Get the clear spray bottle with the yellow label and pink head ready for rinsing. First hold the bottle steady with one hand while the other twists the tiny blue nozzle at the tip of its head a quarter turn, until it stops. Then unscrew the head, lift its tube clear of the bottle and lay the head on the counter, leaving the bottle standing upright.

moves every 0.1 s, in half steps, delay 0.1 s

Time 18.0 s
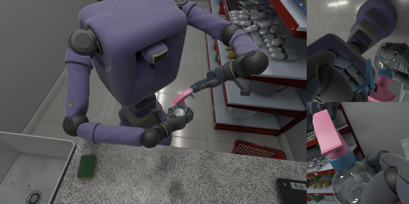C554 R526642345516542589599497484058t517505606i526579607m507579607e424631325 L538612351408530477495430429026t515482605i526441606m507441606e586597416

Lt503509500i500489500
Lt501501500m500496500
hold
Lt500498500
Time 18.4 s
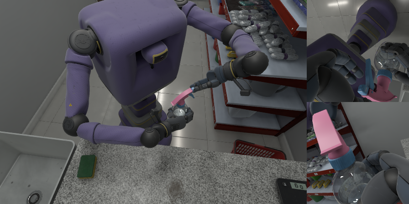C554 R526642345516542589599497484058t517505606i526579607m507579607e424631325 L538612351408530477495430429038t516487605i526434606m507434606e586597416

hold
L504498505
L520496513e511486511
L537492524498502496500e521472521
L544478531494514475500e515436517
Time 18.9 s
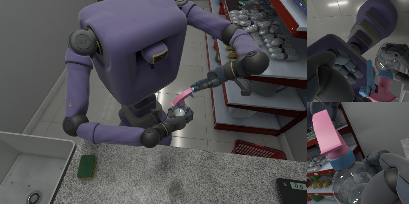C554 R526642345516542589599497484058t517505606i526579607m507579607e424631325 L541612352408531477494430429037t516486605i526434606m507434606e589594419

L540464536491528453500e501402508
R505496509498498499500 L527450533488540433500e479368501
R512498514497496500500 L514448531487544422500e459352504
R518496519497496500500 L508450529485546418500e442346513
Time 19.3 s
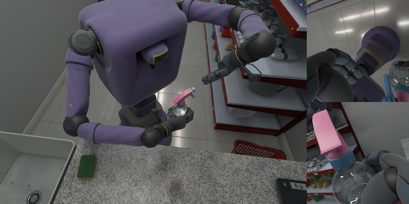C554 R527642346515543589599497485058t517505606i526579607m507579607e426631325 L550605359423563494452435441037t516486605i526434606m507433606e586567421

R522496524500494500500 L509460527485548418500e434366520
R525496527500494500500 L505470524484548419500e437400517
R528496526497494500500 L498482519484552422500
R528496526497492500500 L497490513483564439500
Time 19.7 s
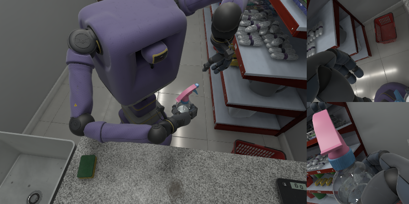C554 R532642350511543589599497489058t517505606i526579607m507579607e432632326 L552599364473596503407475474037t516486605i526433606m507433606e573544426

R529496528497492500500 L499492512486578459500
R530496530499494502500 L501494511490588480500e533492548
R530496530499494502500 L500494510496592495500e556512555
R528498529497492500500 L501496508500596500500e572536558
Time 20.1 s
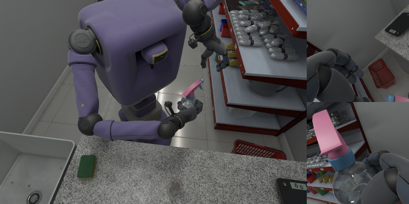C554 R538642356505544589600498495058t517505606i526579607m507579607e441632327 L553598366500600500406500535037t516486605i526434606m507434606e579542436

R529496528497492500500 L502498507500596500500
R528496526497494500500e539492505 L502496507500594500500
R525496527498494499500e538492506 L500494507500594500500
R522496524498494499500 L500496507500592500500
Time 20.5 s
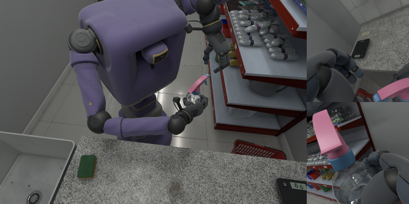C554 R545642361500546589600498501058t517505606i526579607m507579607e449631328 L554597367500600500453500588037t516486605i526434606m507434606e593552448

R520496520499494502500 L500496507500586497500
R518496519499494502500 L501496506500582497500
R517496518498496499500 L499496504500582500500
R515496517498496499500 L501498506500582500500e521568483
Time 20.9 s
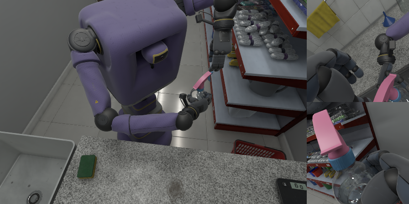C554 R549642366496547588600499505058t517505606i526579607m507579607e455630330 L554597368500600500516500599037t516486605i526434606m507434606e600563453

R512496514 L501498506501582498500
R512496514500496500500 L501498506501584498500
R510498513 L498496506498590499500
R510496513500496500500 L498496506498594499500
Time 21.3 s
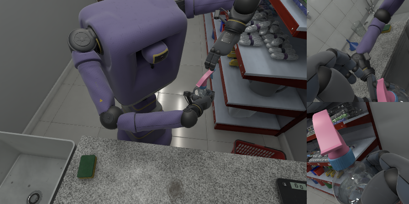C554 R553642368493547588600498508058t517505606i526579607m507579607e459630332 L555597369500600500571500571037t516486605i526434606m507434606e602575446

R509496512 L498496506501596498500
R505496509498498499500 L499496504501596498500e469512426
L498496503500598497500
R499496502 L496496505500598497500
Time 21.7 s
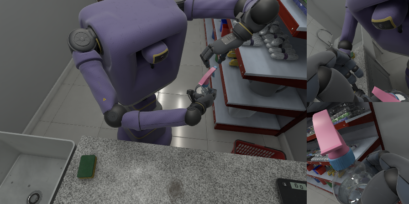C554 R555642370492547588599498510058t517505606i526579607m507579607e462629333 L555596370500600500600500506037t516486605i526434606m507434606e596578431

Re504500501 L496498505501596498500e451492429
L498504503501592498500e451468445
L498526503498576499500e466468466
L498552503498556499500e480486480
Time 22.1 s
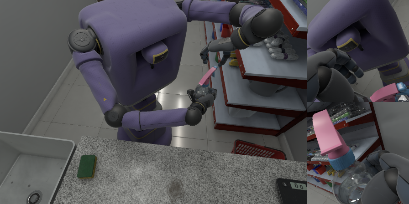C554 R555642370492548588599498510058t517505606i526579607m507579607e462629333 L555599370500600500576500435037t516486605i526434606m507434606e587574420

L499564504500530500500e496510492
L500562503e504522495
L500552503498502499500
L499536502
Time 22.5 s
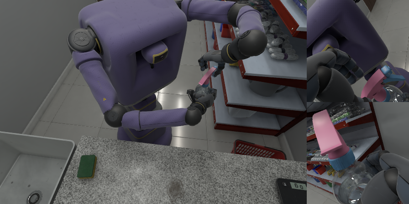C554 R555642370492547588599498510058t517505606i526579607m507579607e462629333 L555612370500600500567500425037t516486605i526434606m507434606e587578419

L497518500
hold
L498498503
hold
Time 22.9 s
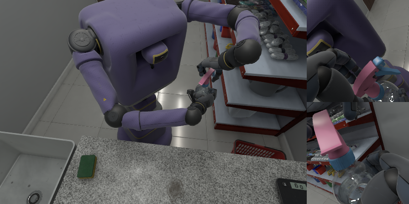C554 R555642370492548588599498510058t517505606i526579607m507579607e462629333 L555615370500600500567500425037t516486605i526434606m507434606e588579419

Lt500495500i500504500m500504500
L501496506
L501496508501500498500i500504500m500504500
L501496511t500496500i500504500m500504500
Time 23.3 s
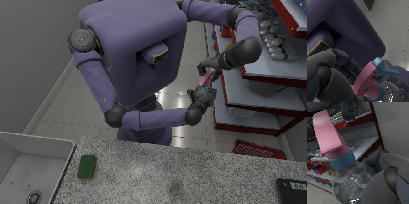C554 R555642370492548588599498510058t517505606i526579607m507579607e462629333 L555615371500600500567500426030t517482605i526437606m507437606e588579420

Rt504539492i500470493 L499498512501500498500t500497500i500504500m500504500
Lt500497500i500504500m500504500
L498498503t500497500i500504500m500504500
Lt500496500i500504500m500504500
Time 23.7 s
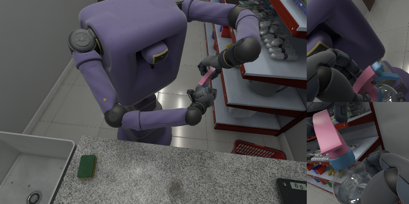C554 R555642370492548588599498510058t518505606i526579607m507579607e462629333 L556615372501600500567500426023t517479605i526441606m507441606e589579421

Lt500496500i500504500m500504500
Lt500496500i500504500m500504500
Lt500496500i500504500m500501500
Lt500494499i500503499m500501500
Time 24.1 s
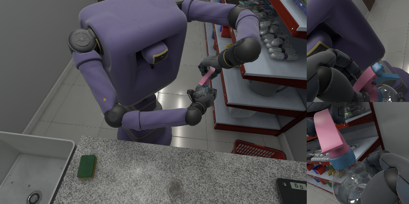C554 R555642370492548588599498510058t518505606i526579607m507579607e462629333 L556615372501600500567500426016t517476606i526445606m507445606e589579421

Lt502481493i500512495m500506498
Lt504469485i500520489m500511495
Lt504466482i500523487m500513494
Lt504467483i500524487m500514494
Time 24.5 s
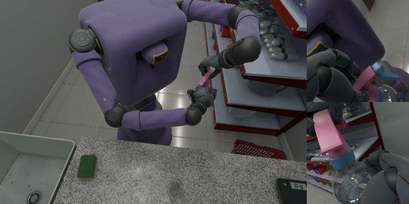C554 R555642370492548588599498510058t518505606i526579607m507579607e462629333 L556615372501600500567500425012t517473605i526446606m507445606e589579421

hold
L499498502500498500500
R498496503500504500500 L499496502500486500500
R498496503500508500500 L498496503498470499500
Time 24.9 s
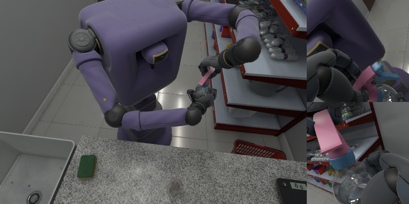C554 R555642370492548588599498510058t518505606i526579607m507579607e461629333 L556615372501600501568500427012t517473605i526446606m507446606e589579421

R497498500500512500500 L498498503498448499500
R497496500500518500500 L499498502497430500500e532498544
R496496502500522500500 L499496502497414500500
R496494502500524500500 L499496502497406500500t512465482
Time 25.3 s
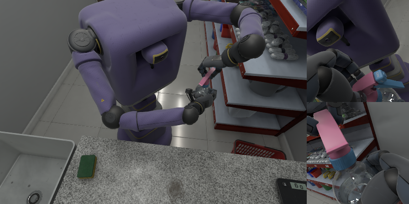C554 R555642370502548588600499498058t517505606i526579607m507579607e457629332 L555615372502600500595498469013t512474605i526446606m507445606e596579431

R498498503500524500500 L500498503499402502500
R499494502501524498500e476496482 L500496503497402500500t506467483e529478578
R497494500501522498500 L499498502498404499500
R494494501501522498500 L497498500498408499500
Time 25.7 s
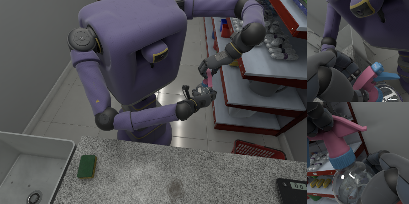C554 R556642370516547587598499483058t518505606i526579607m507579607e451629328 L556615372502600501595498532012t517473605i526446606m507446606e602575447

R494494501501520498500 L499498502497414500500e506466555
R494494501501518498500t501539492i500471493 L499498502497424500500e497454543
R496494502500516497500 L499498502497428500500
R496494502500516497500 L499500502498430499500e485450519
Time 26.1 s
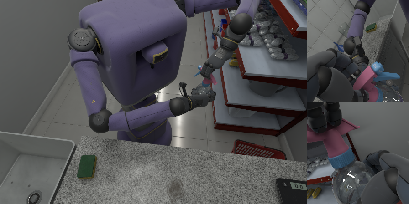C554 R556642370528547584595500468058t518505606i526579607m507579607e448626326 L555614372501600500559499581012t517473605i526446606m507446606e602566457

R496494502501514498500e493488492 L499500502500434500500
R496492502501514498500 L499498502500434500500
R496492502500516497500 L499500502500432500500
R496494502500516497500e491524508 L499502502498430499500e494496475
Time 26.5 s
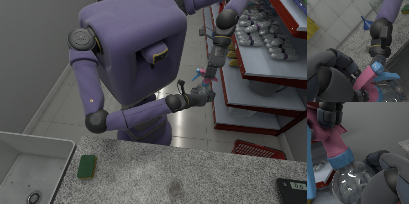C554 R556642370539547579590500456058t518505606i526579607m507579607e446626325 L555614372501600501506499600012t517473605i526446606m507446606e598556457

R496492502500518497500 L499500502498424499500e500518460
R499492502500520497500 L500500503500416500500
R497492500500522497500 L499500502500410500500
R496492499500522497500 L498500503500404500500
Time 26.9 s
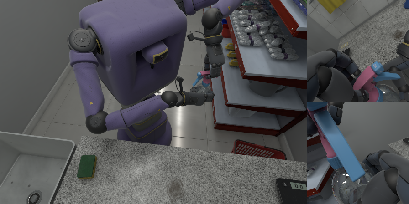C554 R556643370548547574584500445058t517505606i526579607m507579607e444635330 L556614372500600500456500590012t517473605i526446606m507446606e595555447

R496492499500522497500e496536525 L498502503500410500500e449468428
R498492499500518497500e499526522 L499502502500426497500
R500492500501512498500 L498502503501448498500
R499494502501506498500 L499502504503474500500
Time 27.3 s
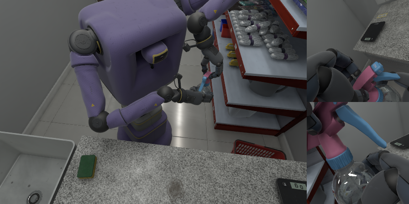C554 R556642370558547566575500434058t516505606i526579607m507579607e443641334 L555614372501600499413501549012t517473605i526446606m507446606e586549436

L498502506503492500500
hold
hold
R497494500t505539492 Lt502480493i500514494m500508497
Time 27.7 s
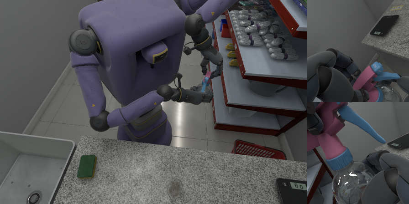C554 R556642370560547565574499433058t515505606i526579607m507579607e443642335 L556613372501600500409501543012t517473605i526446606m507446606e585549435

L499504504t500498500i500501500m500501500
Lt500502500i500498500m500498500
Lt500503500i500496500m500496500
Lt500509500i500491500m500491500
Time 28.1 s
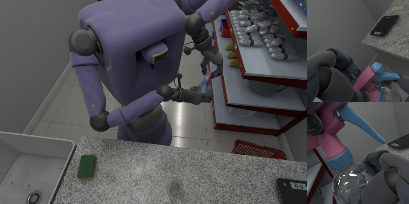C554 R556642370560547565574499433058t516505606i526579607m507579607e443642335 L556614372501600500409501542016t517475605i526444606m507444606e585549435

Lt500513500i500488500m500487500
Lt500510500i500492500m500491500
Lt500505500m500496500
hold
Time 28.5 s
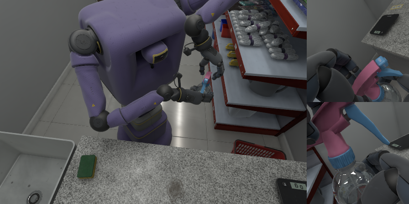C554 R556642369560546566574499433058t517505606i526579607m507579607e443642335 L556614372501600500410501543038t517486605i526433606m507433606e585550435

hold
Lt500499500
hold
L499492502
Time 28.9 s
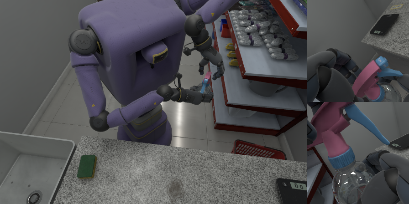C554 R556642369560546566574499433058t517505606i526579607m507579607e443642335 L556614372501600501410501543038t517486605i526433606m507433606e585550435

L496480502
L496466502
L498458503
R499496502500496500500 L499458502500512500500
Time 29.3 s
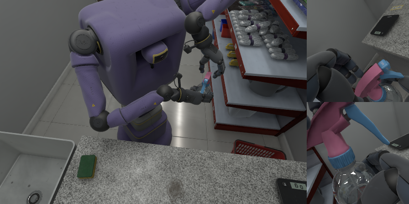C554 R556642369560546566574499433058t517505606i526579607m507579607e443642335 L555608372501600501410501543037t517486605i526433606m507433606e584547436

R498498503500488500500 L499466502500534500500
R499500504497478500500 L499476502500558500500
R499498504497468500500 L498488503500580500500
R499498504500468500500 L499496502500586500500e548540559
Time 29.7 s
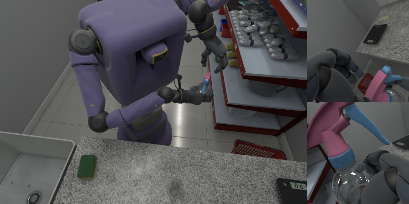C554 R556642370548547574584499446058t517505606i526579607m507579607e444633329 L555603372501600500434500575037t517486605i526433606m507433606e591551446

R500498500500474500500e519418459 L500498503501574498500
R497498498499478502500e520428470 L498498503501564498500
R498496496497480500500 L496498502500560500500
R498500499497480500500 L499498502502564501500
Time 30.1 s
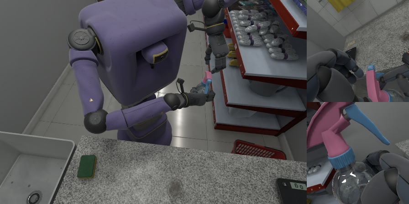C554 R556642370536547581591499460058t517505606i526579607m507579607e448619322 L555604372501600500474500597037t517486605i526433606m507433606e598558455

R500498500500476500500 L499498502503572500500
R500498503500472500500 L499498502501576498500
R499496502498472499500 L499498502500578500500e520562493
R498496503498472499500 L499498502500580500500e518580471
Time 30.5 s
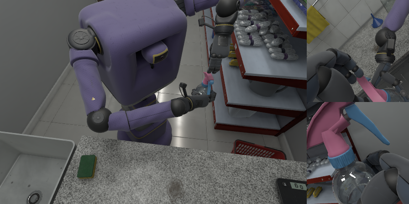C554 R556642370518548586598499480058t517505606i526579607m507579607e452624326 L555603372501600500535499594037t517486605i526433606m507433606e603569456

R498498503500470500500 L499500502501584498500e511590450
R499498502499468502500 L497500500501588498500
R499496502498470499500 L496502502500582500500
R498496503498476499500 L496504502500568500500
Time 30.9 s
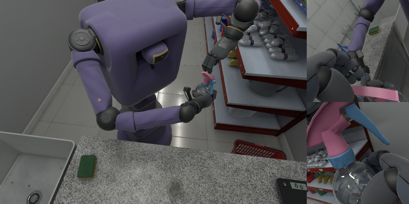C554 R555642370499547588600499501058t517505606i526579607m507579607e459626330 L556604372501600500579499561037t517486605i526433606m507433606e603583446

R496498502500486500500 L498516503501542498500
R497496500 L499526502
L498534503
L498534503
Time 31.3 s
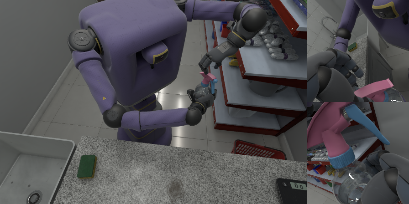C554 R555642370492547588599498510058t517505606i526579607m507579607e462626331 L556609372501600501592499539037t517486605i526433606m507433606e603587443

L497528500
L497518500
L497508500
hold
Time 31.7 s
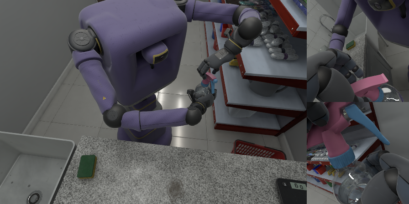C554 R555642370492547588599499510058t517505606i526579607m507579607e462626331 L556614372501600501592499539037t517486605i526433606m507433606e603589444

hold
hold
hold
hold
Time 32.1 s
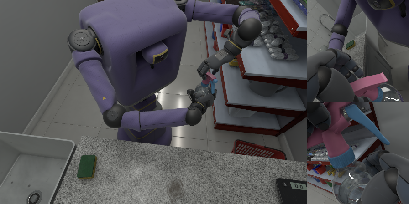C554 R555642370492547588599499510058t517505606i526579607m507579607e462626331 L556614372501600501592499539037t517486605i526433606m507433606e603589444

L496496502
hold
hold
L497500500500502500500t500497500i500503500m500503500
L496502499t500495500i500505500m500505500
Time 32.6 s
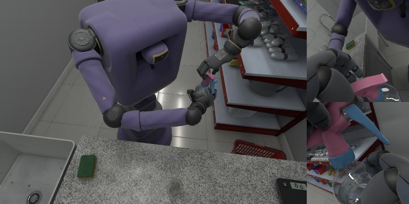C554 R555642370492547588599499510058t517505606i526579607m507579607e462626331 L556614372501600500592499539036t517486605i526434606m507434606e603589444

L494502501502502501500
L494502501t500496500i500505500m500505500
Lt500497500i500505500m500505500
Lt500497500i500505500m500505500
